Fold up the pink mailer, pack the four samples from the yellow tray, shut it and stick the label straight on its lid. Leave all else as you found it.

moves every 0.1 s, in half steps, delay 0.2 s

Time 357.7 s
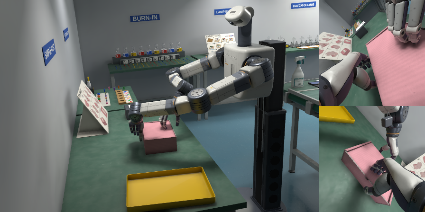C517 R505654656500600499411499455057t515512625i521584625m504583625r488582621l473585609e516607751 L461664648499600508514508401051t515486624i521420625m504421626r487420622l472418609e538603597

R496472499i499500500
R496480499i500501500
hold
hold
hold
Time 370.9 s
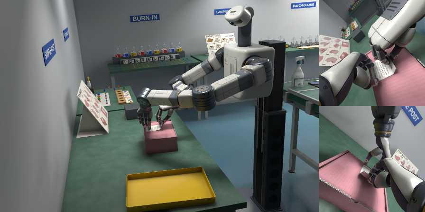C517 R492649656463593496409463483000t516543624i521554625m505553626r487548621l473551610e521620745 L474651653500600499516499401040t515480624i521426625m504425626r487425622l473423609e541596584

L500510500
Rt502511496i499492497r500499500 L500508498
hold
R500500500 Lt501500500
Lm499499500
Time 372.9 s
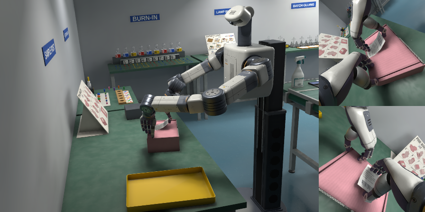C517 R490649656500600500401500486070t516497621i521582625m504582625r487582622l473584609e518616742 L479653630499600500513500401040t515480624i521426625m504425626r487425622l473423609e551596570

R502510500500504500500
R504512499500504500500t500504501
R506510499500504500500 Lt501501501
R506508499500504500500
R506506501500504500500 Lt501502501
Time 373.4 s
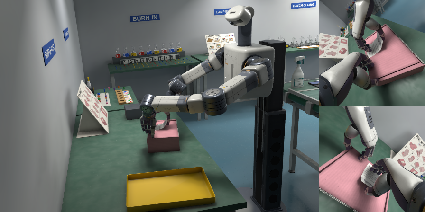C517 R491651656500600500401500489056t515511624i521582625m504583625r487582622l473585609e519618741 L479654630500600499513499401039t515480624i521426625m504426625r487425622l473423609e551596570

R506506501
R504506501500502500500
R504504501
hold
R502502498
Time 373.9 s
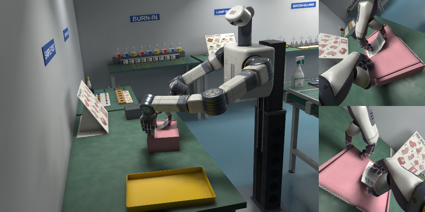C517 R493652656500600500400500491056t515512624i521582625m504583625r487582622l473585609e519619741 L479653630500600499513499401039t515480624i521426625m504426625r487425622l473423609e551596570

hold
hold
hold
Lt502503500
hold
R498502500499500496500t500488500i500512500m500512500r500512500l500511498
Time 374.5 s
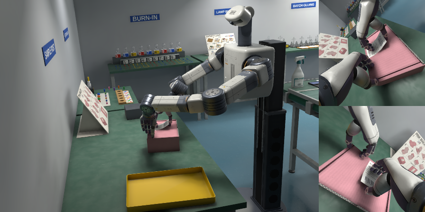C517 R493653656500600500400500491056t515512624i521582625m504583625r487582622l473585609e520619741 L479653630500600499513499401039t515480624i521426625m504426625r487425622l473423609e551596570

R498504500500500492500t500483500i500517500m500517500r500516499l500515496
R496506499500500488500r500514499l500511496 Lt501503501
R496506499502500490500
Rm500505500 Lt502503501
R500508500
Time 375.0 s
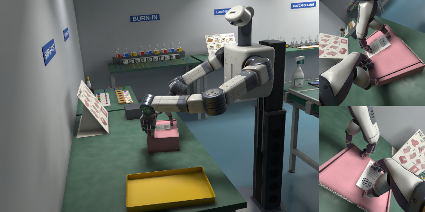C517 R493653656504600500400504491086t515496625i521598626m504596625r487597621l473598606e520619741 L479653630499600499513499401040t515481624i521426625m504426625r487425622l473423609e551596570

R504508501m500505500
R506508501m499506500
R506508501
R506508501m499504500
R506508501500500498500
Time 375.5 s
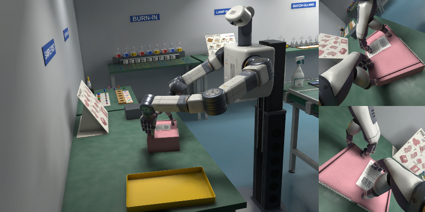C517 R494653656506600500401506491090t515494624i521599625m504599625r487599621l473598606e520619740 L479653630499600499513499401040t515481624i521426625m504426625r487425622l473423609e551596570

R506508501m500502501 L500510498
R506506501m500500501
R504506501500500498500m500499501 Lt503503501
Rm500497501
Rm500496501
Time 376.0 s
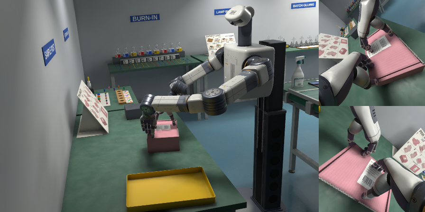C517 R496653656505600500401505491092t515494624i521599625m504604625r487599621l473598606e520620740 L479653630499600499513499401040t515480624i521426625m504426625r487425622l473423609e551596570

Rm500495501
Rm499494501 Lt503504500
Rm499493501
R502506500m499492501
R514506503500502498500
R530508504m500493501e502504500
R544508503500504498500
R549508500501506496500m501495501
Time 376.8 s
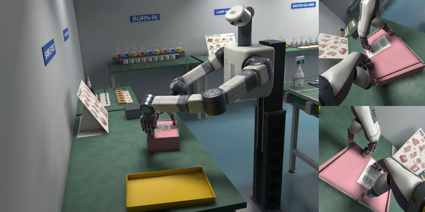C517 R496653656505600500400505492090t515494624i521599625m503600625r487599621l473598606e520620741 L479653630499600499513499401040t515481624i521426625m504426625r487425622l473423609e551596570

R555508499501506496500
R558508497501504496500
R556508497
R549508498m500496500
R533508498
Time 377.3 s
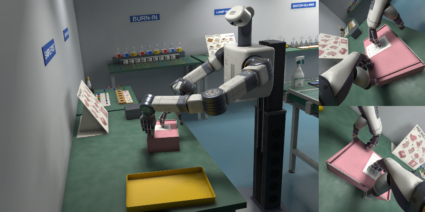C517 R507653657504600500400504496089t515494624i521599625m504598626r487599621l473598606e522623739 L479653630499600499513499401040t515481624i521426625m504426625r487425622l473423609e551596570

R516508499m500497500
R502508498
R494506499
R476506499m500498501e493488505
R457504500m500500501
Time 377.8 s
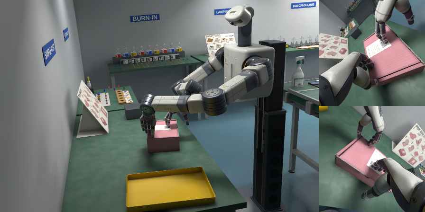C517 R514654657505600500400505496089t515494624i521599625m504598625r487599621l473598606e523625737 L479653630499600499513499401040t515481624i521426625m504426625r487425622l473423609e551596570

R441504500 Lt500499500
R433504501m500507501 Lt499494499i500502500
R429504500m500508500 Lt499488498i500504500m501502500
R429504500m500509500 Lt499486498i500506500
R435506499m500510500 Lt499489498i500505499r500505499l500505500
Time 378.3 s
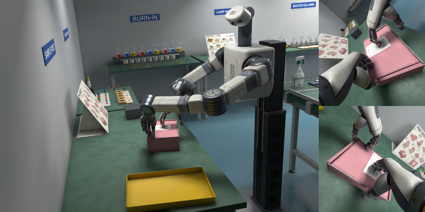C517 R504653656505600500400505496086t515494624i521599625m504592625r487599621l473598606e521622739 L479654630499600500513500401042t517482624i521426625m504426625r487425622l473423609e551597570

R447504502m500509500 Lt499492499i500504499
R465500501 Lt499496499i500501500m500499500r500504500
R479492502m500507500 Lt499498500i500498501
R492480500m500504500 Lt499499500i500497501m500498501
R500468500m500499500e491482496 Lt499500500
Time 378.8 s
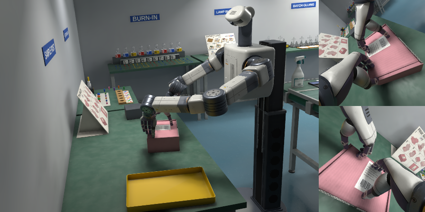C517 R491653656505600500400505496091t515494624i521599625m504601625r487599621l473598606e519619740 L480654630500600500513500401035t516479624i521430624m505428624r487430621l473427609e551597569

R502474500m500495500e491482496 Li500496501
Lt499500500i500495501
Lt499500500
R498502500
Lt499501500
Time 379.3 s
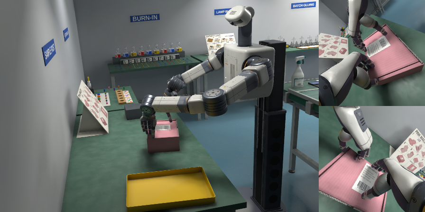C517 R491648656506600500400506496090t515495624i521599625m504601625r487599621l473598606e518616739 L479654630500600500513500401037t516480624i521430625m505428625r487430622l473428609e551597569

hold
Lt499499500i500497500r500495500l500495500
R498502500
hold
Li500499501m499500501r500506500l500507500
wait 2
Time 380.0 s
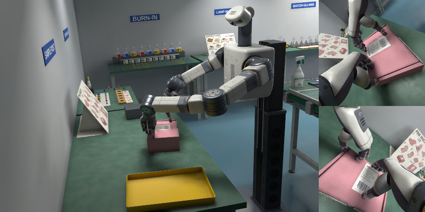C517 R491648656506600500400506496090t515495624i521599625m504600625r487599621l473598606e518616739 L479654630500600500513500401038t515481624i521428625m505428625r487426622l473423609e551597569

Lt500498500
R502482509500500502500 L498498502t499500500i500496500m500497500r500498500l500498500
R509448524500496508500 L498480502t500508501i500489501m500489501r500488501l500491501
R515426548500490512500 L502454488500504500500t500517500i500481500m500486501r500481501l499478499
R518430573498482512500 L513432466500508500500t500518500i500482500m500481500r500478500l499477497
